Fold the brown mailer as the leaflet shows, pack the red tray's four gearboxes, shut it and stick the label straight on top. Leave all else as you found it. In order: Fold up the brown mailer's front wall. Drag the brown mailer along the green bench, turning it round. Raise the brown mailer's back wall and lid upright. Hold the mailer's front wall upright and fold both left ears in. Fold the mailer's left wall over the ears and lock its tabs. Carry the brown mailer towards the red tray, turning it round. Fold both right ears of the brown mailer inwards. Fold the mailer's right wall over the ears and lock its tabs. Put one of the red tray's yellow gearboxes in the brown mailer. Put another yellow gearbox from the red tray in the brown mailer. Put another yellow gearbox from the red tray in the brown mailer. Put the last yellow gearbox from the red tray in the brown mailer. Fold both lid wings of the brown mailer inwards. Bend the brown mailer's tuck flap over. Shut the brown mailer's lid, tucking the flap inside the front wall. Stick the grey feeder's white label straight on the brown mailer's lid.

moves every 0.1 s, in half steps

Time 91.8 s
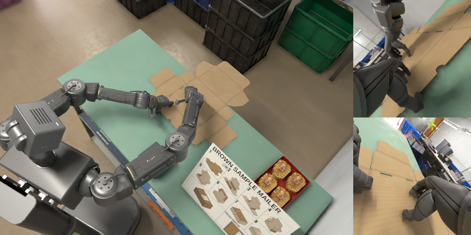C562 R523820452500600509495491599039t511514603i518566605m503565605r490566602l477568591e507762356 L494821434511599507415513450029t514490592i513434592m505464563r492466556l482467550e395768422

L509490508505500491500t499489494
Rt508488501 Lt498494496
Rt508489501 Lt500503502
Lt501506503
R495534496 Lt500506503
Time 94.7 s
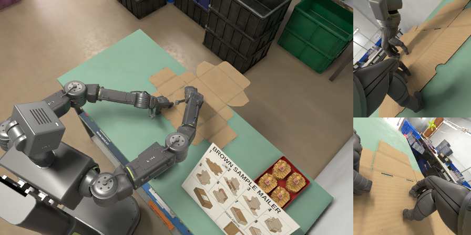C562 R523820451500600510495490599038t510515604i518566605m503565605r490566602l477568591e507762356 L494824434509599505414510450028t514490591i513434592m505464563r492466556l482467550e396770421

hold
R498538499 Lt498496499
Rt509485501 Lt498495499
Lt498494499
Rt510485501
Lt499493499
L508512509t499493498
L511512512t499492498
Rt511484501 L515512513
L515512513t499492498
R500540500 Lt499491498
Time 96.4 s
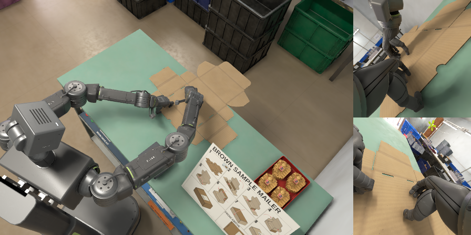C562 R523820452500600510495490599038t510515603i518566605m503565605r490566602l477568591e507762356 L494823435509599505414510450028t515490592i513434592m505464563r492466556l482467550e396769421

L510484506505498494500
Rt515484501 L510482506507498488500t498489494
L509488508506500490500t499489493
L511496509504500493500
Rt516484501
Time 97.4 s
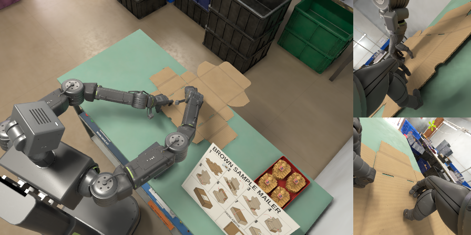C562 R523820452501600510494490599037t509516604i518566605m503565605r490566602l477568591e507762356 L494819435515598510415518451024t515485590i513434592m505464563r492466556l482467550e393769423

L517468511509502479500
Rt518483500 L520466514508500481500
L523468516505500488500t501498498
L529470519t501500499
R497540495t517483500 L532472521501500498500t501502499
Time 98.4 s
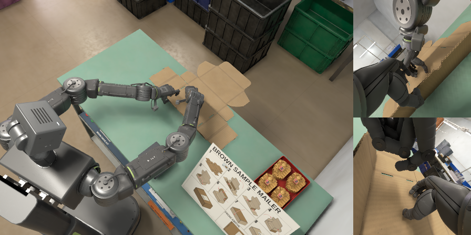C562 R524820452500600509495491599038t511515604i518566605m503565605r490566602l477568591e507761356 L503806442527595515417531453023t517485589i513434592m505464563r492466556l482467550e397765422

Rt515482500 L525496536507500488500t499503500
L524498540508498484500
R493536496t514481500 L522500542514498477500
L521502541517500470500t498501499
Rt513481500 L519506539521500465500e499544486
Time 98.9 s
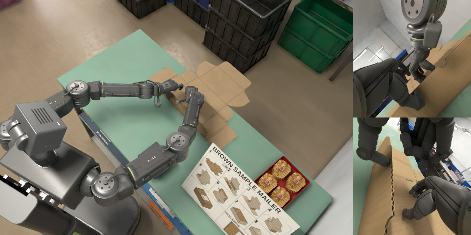C562 R524820452500600509495491599038t512515604i518566605m503565605r490566602l477568591e507761356 L508805449537590521422543455026t518488590i513434592m505464563r492466556l482467550e400768419

L516510537522500461500e499558479
L516514534523500460500t498500499e505574463
Rt513481500 L510512529522502461500t498500499e504580454
L495490512511504481500t498500499e485534496
Rt512480500 L477464494499506504500
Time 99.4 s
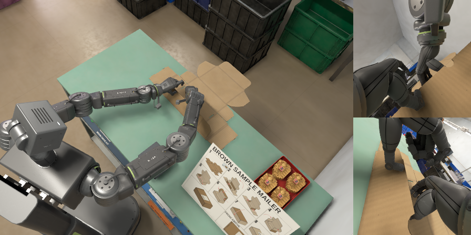C562 R524820452500600509495491599038t512515604i518566605m503565605r490566602l477568591e507761356 L512805457561572534437570465026t516487590i513434592m505464563r492466556l482467550e399780414

L460440482491508521500
Rt512480499 L445436478487510531500
Rt512481499 L431444479485512534500
Rt512481499 L419454479483512536500t499500500
L409464481482512537500
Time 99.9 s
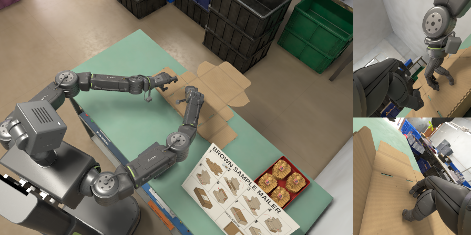C562 R524820452500600509494491599039t511514603i518566605m503565605r490566602l477568591e507761356 L500792452548584524424554465026t515487590i513434592m505464563r492466556l482467550e386759430

Rt512482500 L403472482482512537500
L402476483482512537500
Rt513483500 L402476483483512536500
L423482486487510528500e452428507
Rt514484501 L455490491
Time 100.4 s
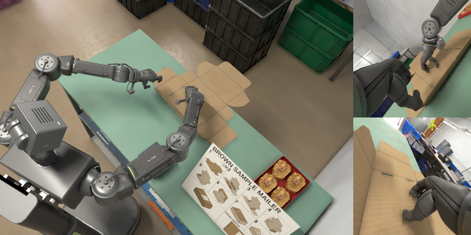C562 R524820452500600509494491599039t511514603i518566605m503565605r490566602l477568591e507761356 L479787449528595512411530467026t514487590i513434592m505464563r492466556l482467550e372740435

Rt514485501
L497502497496502505500
Rt515485500
hold
hold
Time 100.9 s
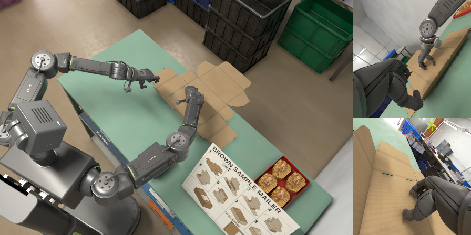C562 R524820452500600509495491599038t512515603i518566605m503565605r490566602l477568591e507761356 L477786448525597509409526468026t514487590i513434592m505464563r492466556l482467550e371737435

R497496497t515485501
R493486496502502501500t515486501
R495460496506516499500
R493434489508528499500t502498500
R490420468508538499500t492508501
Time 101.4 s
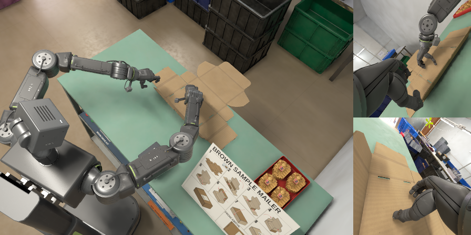C562 R524815452501599510502490599052t526501604i518566605m503565605r490566602l477568591e511756352 L477787448524597508409526468026t514487590i513434592m505464563r492466556l482467550e371737435

R485428449507540498500t490510501
R482450431506542499500t489510500e531426438
R481466419506542499500e529448431
R481476414506542499500t496503500
R481478411506542499500
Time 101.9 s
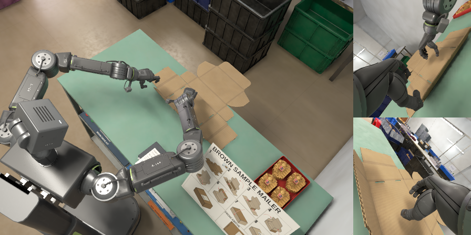C562 R521804438506599515531484594040t513513605i518566605m503565605r490566602l477568591e518742337 L477787448524597508409526468026t514487590i513434592m505464563r492466556l482467550e371737435

R481478411504542498500
R481478411504542498500
R479484412504542498500
R477496415504540498500
R474522429503532500500e504512477
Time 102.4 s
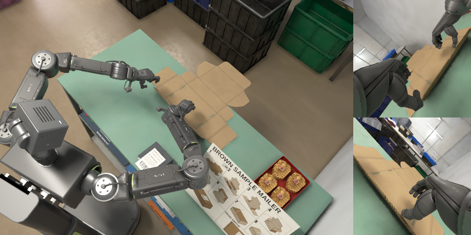C562 R517800419511598517558479579040t513513605i518566605m503565605r490566602l477568591e522743323 L477787448524597509409526468026t514487590i513434592m505464563r492466556l482467550e371737435

R474548447500522500500t500503500i500497500m500498501r500497500l500496500
R490564478500512500500t500505500i500495500m500495501r500495500l500494500
R509566502498506499500t500505500i500495500m500495500r500495500l500494500
R520558517t500505500i500495500m500494500r500495500l500494500
R521550518t500505500i500495500m500494500r500495500l500494500
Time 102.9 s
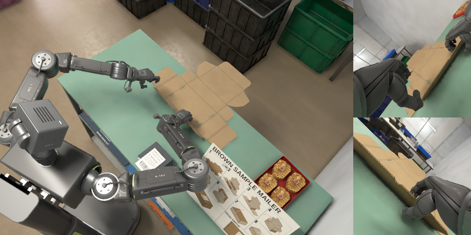C562 R516812414513598517566479572029t513518605i518560605m503560606r490560602l477561591e522748323 L477787448524597509409526468026t514487590i513434592m505464563r492466556l482467550e371737435

R518534515495500503500t500505500i500495500m500494500r500495500l500495500
R515518513491500508500t500505500i500494500m500494500r500495500l500495500
R514506512488500511500t500505500i500494500m500494500r500495500l500495500
R511502512488500511500t500506500i500494500m500494500r500495500l500495500
R509504511488500511500t500506500i500494500m500494500r500494500l500495500e495488519
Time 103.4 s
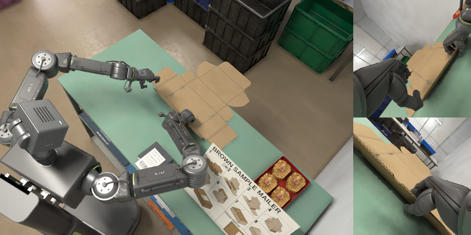C562 R519817417509599511567486573014t513525605i518553606m503551606r490553602l476553591e521749327 L477787448524597509409526468026t514487590i513434592m505464563r492466556l482467550e371737435

R508506509488500511500t500501500i500499500m500494500r500494500l500495500e494488523
R509510508487500513500t501510497i500495498m500497498r500493500l500495500
R509512508485500511500t503526488i499486494m500494496
R508514506485500511500t506539476i499478489m501490494
R506514505488500511500t505534476i499477487m501489494
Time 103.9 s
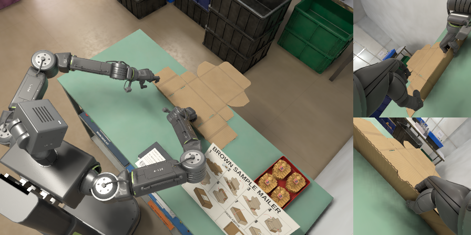C562 R521818419500600501567500574000t514536602i517547604m503546604r489544603l476546592e520747331 L477787448524597509409526468026t514487590i513434592m505464563r492466556l482467550e371737435

R503514503491500508500m501489495r501493497l501499500
Rr501493496
R495512493496494502500i499479489
R490510487499486502500r501495497l500499500
R482510477500476500500
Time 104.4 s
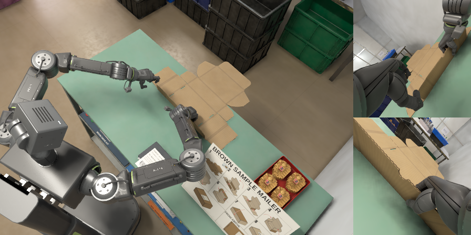C562 R522818419496600498565504576000t515536602i518546604m505546604r490542601l477545592e520746332 L477787448524597509409526468026t514487590i513434592m505464563r492466556l482467550e371737435

R477510471500468500500
R474510465498464499500t503533477i498477488m499488494r500498499
R474510465497462500500
R473510467499462502500
R474510468499462502500e504496470
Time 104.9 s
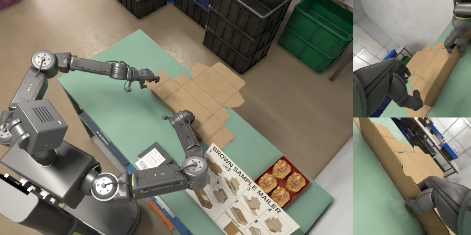C562 R517818413498600498544503590000t517536602i518547605m507545604r490539600l477544592e522746324 L477787448524597509409526468026t514487590i513434592m505464563r492466556l482467550e371737435

R476510467499462502500e503494474
R476510467499462502500t500532478i498477487m497488493r500499500
R474510468500462500500
R475512471500462500500
R478512474497468500500m500491495r500499500
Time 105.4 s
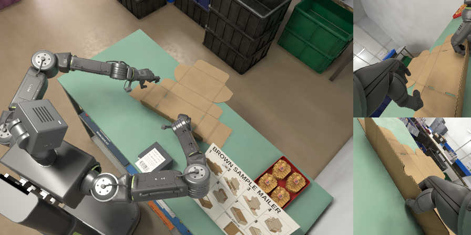C562 R513818408499600499517501598000t516536602i518547605m504543603r490538600l477544592e523745317 L477787448524597509409526468026t514487590i513434592m505464563r492466556l482467550e371737435

R483512480497474500500
R489512485
Rt500532478r500502501
hold
hold
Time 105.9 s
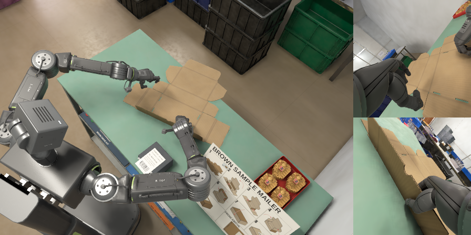C562 R511818406499600499506501600000t517536602i518547605m506544604r490540601l477544592e523745315 L477787448524597509409526468026t514487590i513434592m505464563r492466556l482467550e371737435

Rt499532479r500499500
B501502507
B504506518
Rt503535474i499479488m498492495r500502501 B507510532
B510514545
B512518557
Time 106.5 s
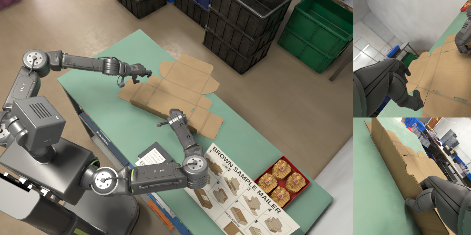C562 R501818418499600499498501600000t517537602i517547604m504543603r490540601l477544592e521745330 L464787458523597511412526460026t514487590i513434592m505464563r492466556l482467550e359737437

Rt503533476i500477488 B514521566
Rr500499499 B515523572
B516524577
Rt501532477i500476487m500495497 B516525579
B516525579
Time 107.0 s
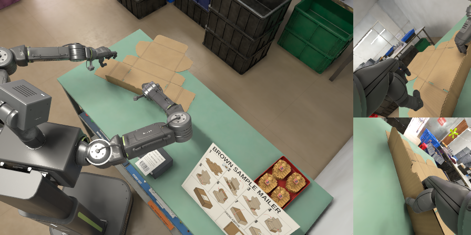C562 R465818456500600498472501596000t519538601i516548605m504540601r490539601l477544592e507745375 L419787485520597516425526439026t514487590i513434592m505464563r492466556l482467550e323737437

Ri500475486m500498499r500499499 B516525576
B515523570
B513520562
Rt498531478i500474486m500500501r500499500 B511516553
B508512541
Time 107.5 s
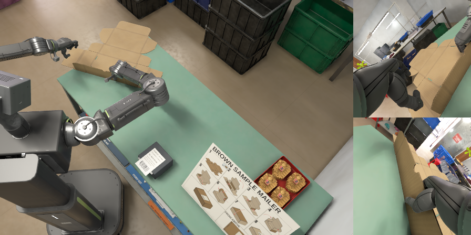C562 R423818480500600498450502587000t519539601i516548605m503539601r490538600l477544592e484745411 L371787497516597521442526423026t514487590i513434592m505464563r492466556l482467550e290737428

B506509528
Rt497530478r500501501 B503505514
hold
hold
Rt496530478i500473485r500502501
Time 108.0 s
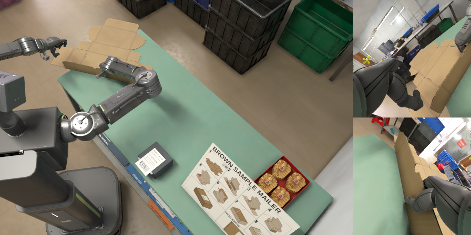C562 R413818484500600498446501584000t519539601i516549605m503539602r490539601l477544592e477745419 L361787498515597521446526420026t514487590i513434592m505464563r492466556l482467550e283737425

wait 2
Rr500500499
hold
Rt495529478i500472484r500498499
hold
Rt494529479r500498499
Rr501500500
hold
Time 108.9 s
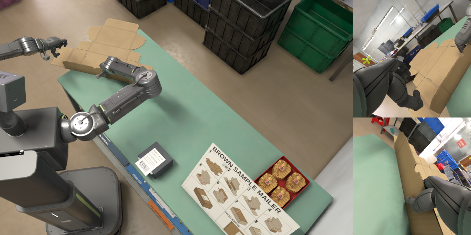C562 R413818484500600498446501584000t519539601i516549605m503539602r490538600l477544592e477745419 L361787499515597521446526420026t514487590i513434592m505464563r492466556l482467550e284737425

R500496500500500500500
R500490498t493529479r500499499
R500484498
R501482496500496500500
R502486493500492500500
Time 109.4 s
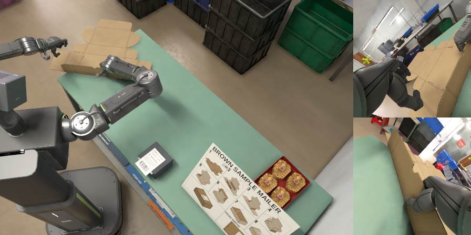C562 R414816485500600499446501584000t517539601i516549605m503541603r491538599l477544592e478745418 L361787499514597521446526420026t514487590i513434592m505464563r492466556l482467550e284737425

R506492492500488500500t494529479m501497498
R511496493500486500500
R511498493500484498500
R511498493498482499500
R511500493498482499500
